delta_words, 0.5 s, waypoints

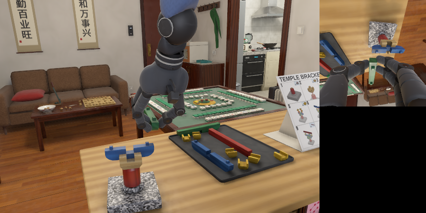R -23 209 593, -22 89 40, -97 -14 -22, 14, tips 0 -19 175, 15 18 177, -15 18 178. Base. Camera 430, -1 27 96, 100 4 0

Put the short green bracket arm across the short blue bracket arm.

R left 54 down 4 near 49 tipnear 1 cw 2 tipright 5 close 14t500516493i500487495m500487495 B500500500
